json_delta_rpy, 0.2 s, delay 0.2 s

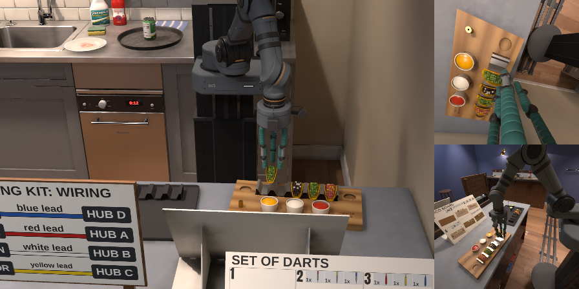R 509 197 991, -1 -1 -100, -52 -85 1, 37. Base. Camera 2099 204 1917, -87 -10 -48, -10 100 -3

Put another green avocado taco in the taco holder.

{"arm": {"position": {"x": 0.0, "y": 3.1, "z": -7.0}, "grip": 0.26}}
